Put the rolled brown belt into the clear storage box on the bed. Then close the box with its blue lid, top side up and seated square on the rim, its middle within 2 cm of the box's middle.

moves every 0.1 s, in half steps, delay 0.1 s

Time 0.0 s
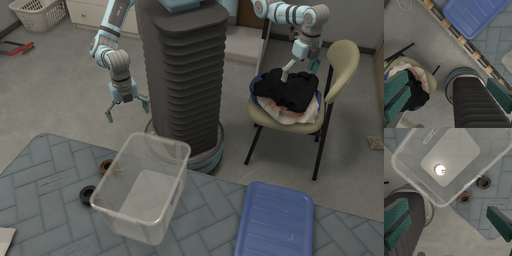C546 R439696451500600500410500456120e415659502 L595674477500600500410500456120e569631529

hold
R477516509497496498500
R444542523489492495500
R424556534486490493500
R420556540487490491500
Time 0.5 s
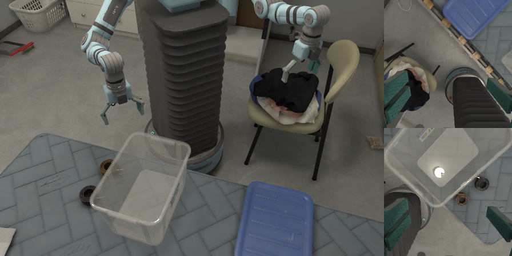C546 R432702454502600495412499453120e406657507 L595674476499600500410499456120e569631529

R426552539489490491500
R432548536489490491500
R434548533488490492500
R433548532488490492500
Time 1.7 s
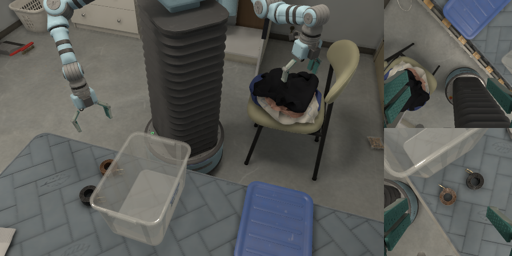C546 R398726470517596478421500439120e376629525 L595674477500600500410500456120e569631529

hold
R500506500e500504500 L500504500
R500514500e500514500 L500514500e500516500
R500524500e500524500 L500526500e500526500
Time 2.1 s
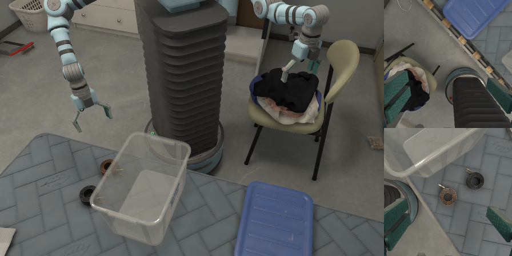C546 R398727470517596478421500439120e377630525 L595675477500600500410500456120e569631529

R500534500e500534500 L500534500e500534500
R501542498e501544503 L500542500e500542500
R501548498e503556507 L500548500e499546502
R500550500e503558509 L500548500e499544502
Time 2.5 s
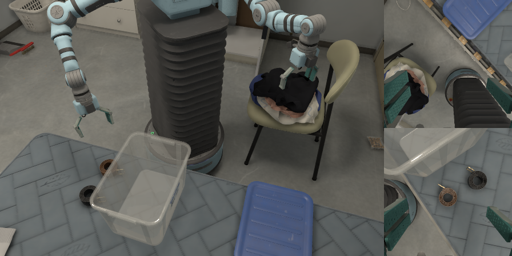C546 R398736470517596478421500439120e377638525 L595683477500600500410500456120e569638529

R500544500e501546503 L500544500e500542500
R500542500e500542500 L500544500e500544500
R500540500e500540500 L500540500e500542500
R500538500e498536499 L500536500e500540500
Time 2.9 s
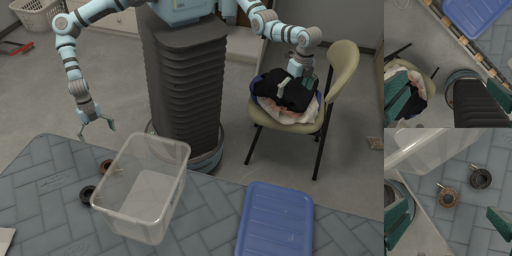C546 R398746470517596478421500439120e377650527 L595694477500600500410500456120e569648529

R500538500e498536499 L502538501e500540500
R500540500e500540500 L502542501e500542500
R500538500e500538500 L500540500e500540500
R500540500e499542502 L500540500e500540500
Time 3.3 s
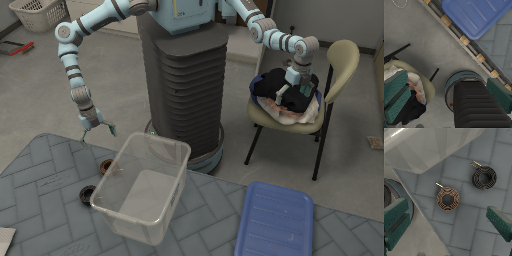C546 R398755470517596478421500439120e377658526 L595702477500600500410500456120e569657529

R500538500e500538500 L500536500e500540500
R500540500e500540500 L500540500e500540500
R500540500e500540500 L500542500e500542500
R502540501e500540500 L500540500e500542500
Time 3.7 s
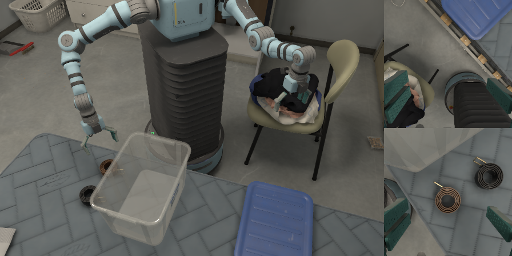C546 R398764470517596478421500439120e377667526 L595711477500600500410500456120e569666529

R502540501e500540500 L499540502e500542500
R500538500e498536499 L500538500e500540500
R500540500e500540500 L500540500e500540500
R500542500e500542500 L500540500e500542500
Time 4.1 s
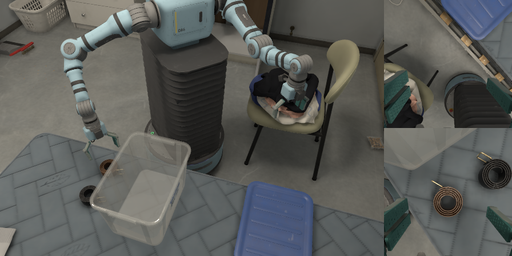C546 R398773470517596478421500439120e377676526 L595720477500600500410500456120e569675529

R500542500e498540499 L500542500e500544500
R500540500e498536496 L500540500e500542500
R499536502e497528493 L502536501e500542500
R500526500e497516491 L502526501e501532498
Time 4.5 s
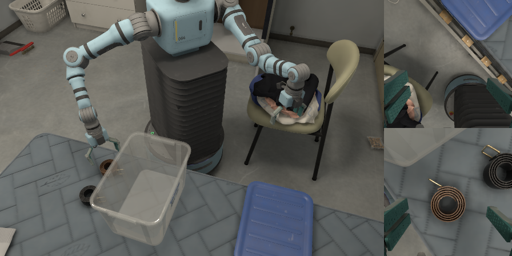C546 R398782470517596478421500439120e377685526 L595729477500600500410500456120e569685529

R500516500e499512494 L500516500e500520500
hold
hold
hold
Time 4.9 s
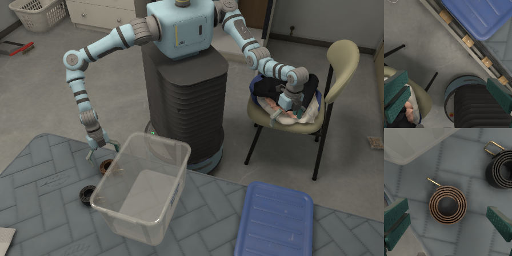C546 R398785470517596478421500439120e376687525 L595732477500600500410500456120e569689529

hold
R495538504
R493574507
R499578509498500499500
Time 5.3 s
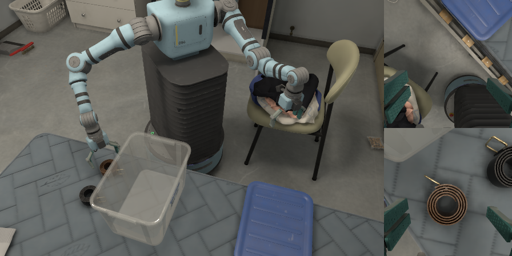C546 R397790471517596478421500439120e378692527 L595732477500600500410500456120e569689529

R501558506
R501532503
hold
hold
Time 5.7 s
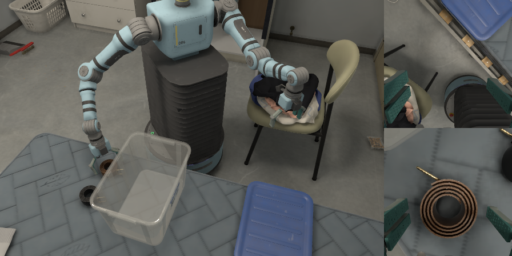C546 R397801472518596478421500439120e385708532 L595732477500600500410500456120e569689529

hold
R500502500500500500460
R500500500500500500460
R500500500500500500460
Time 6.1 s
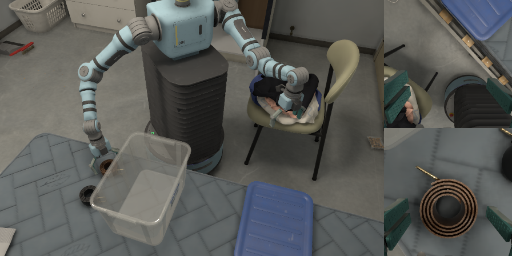C546 R397801472517596477421500439119e385708532 L595732477500600500410500456120e569689529

R500500500500500500460
R500500500500500500460
R500500500500500500490
R497494498500500500490
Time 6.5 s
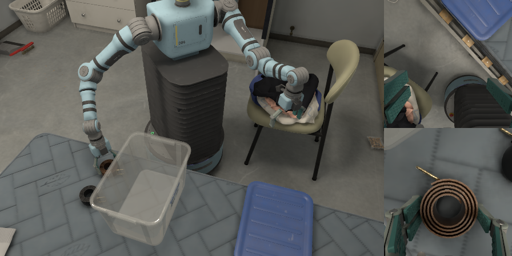C546 R397801472517596478421500439086e385708532 L595732477500600500410500456120e569689529

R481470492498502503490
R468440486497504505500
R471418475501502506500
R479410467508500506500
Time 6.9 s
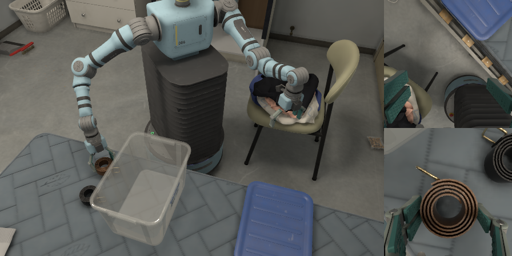C546 R393792469514596476420497441086e381700530 L595732477500600500410500456120e569689529

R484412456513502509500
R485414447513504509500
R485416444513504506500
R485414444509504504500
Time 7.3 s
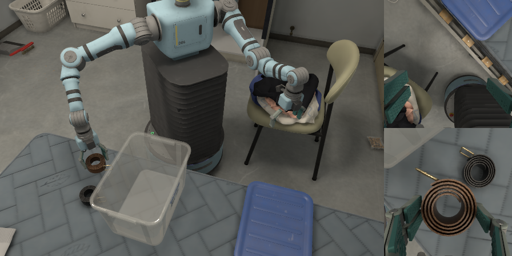C546 R389772459508599485419498442084e378680516 L595732477500600500410500456120e569689529

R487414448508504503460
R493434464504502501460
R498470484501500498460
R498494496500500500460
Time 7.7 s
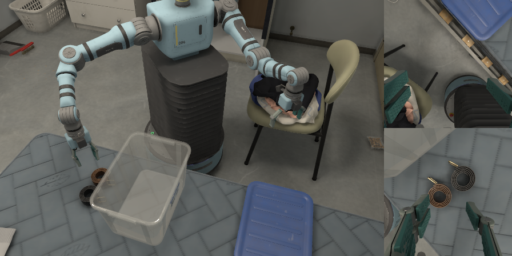C546 R387757450507599490418500443053e379675511 L595732477500600500410500456120e569689529

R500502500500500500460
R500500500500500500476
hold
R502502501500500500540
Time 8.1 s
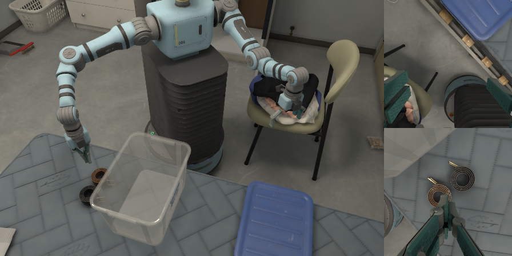C546 R387757450507599490418500443000e379676511 L595732477500600500410500456120e569689529

R504530508493504496540
R509564516487508491540
R510582521481510489540
R510586524479512488540
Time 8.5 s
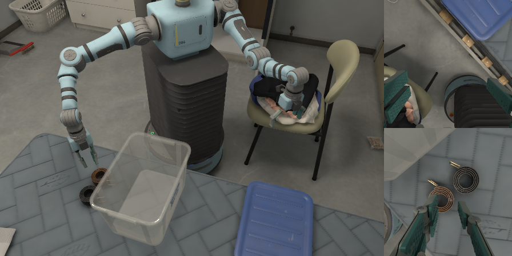C546 R388766452511598483416500446044e379678513 L595732477500600500410500456120e569689529

R511584527479512488540
R512582525481512489540
R508554517487508494535
R503520509
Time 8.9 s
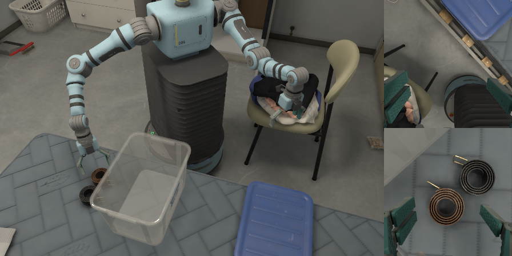C546 R390784457517594469411500454111e379693523 L595732477500600500410500456120e569689529

hold
R500500500
hold
R500502500
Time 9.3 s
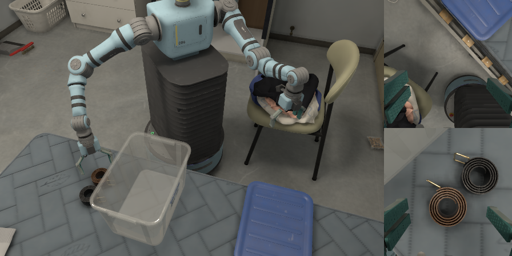C546 R390785458517593467411500454120e379695525 L595732477500600500410500456120e569689529

R497530501498500499500
R497566501
R500574500
R502560501
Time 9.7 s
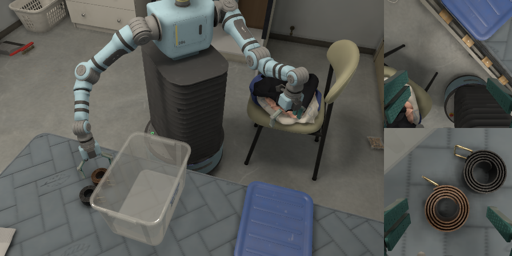C546 R390794458518593467411501454120e384704526 L595732477500600500410500456120e569689529

R503536502
R502514501
hold
hold
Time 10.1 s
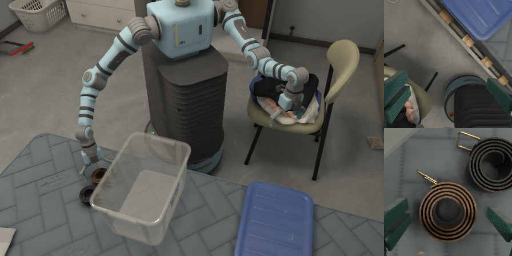C546 R390801458518593467411500454120e390712525 L595732477500600500410500456120e569689529

R500500500502500501460
R500500500500500500460
R500498500500500500460
R500498500500500500460
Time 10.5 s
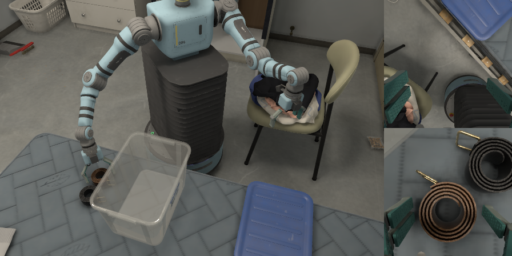C546 R390801458517593467411500454101e391712525 L595732477500600500410500456120e569689529

R500500500500500500460
R500500500500500500490
R500498500500500500490
R486474500499502502490
R466444501501504503500
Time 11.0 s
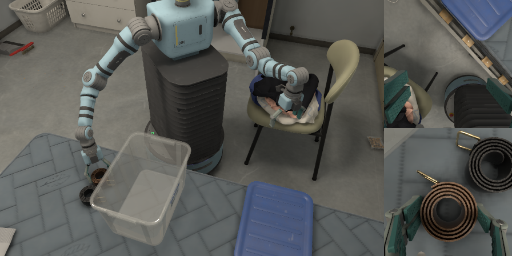C546 R390800458517593467411500454085e390712525 L595732477500600500410500456120e569689529

R458424515509502501500
R457414531520500499500
R462412528528496495500
R471410514531496490500
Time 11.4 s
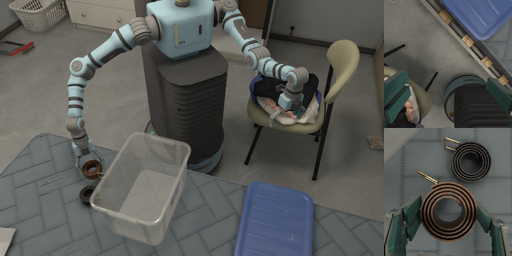C546 R382786461515595473410502456085e379694524 L595732477500600500410500456120e569689529

R488408489523494487500
R505406465510492485500 L500500500
R517406449503492485500
R525410442497492486500
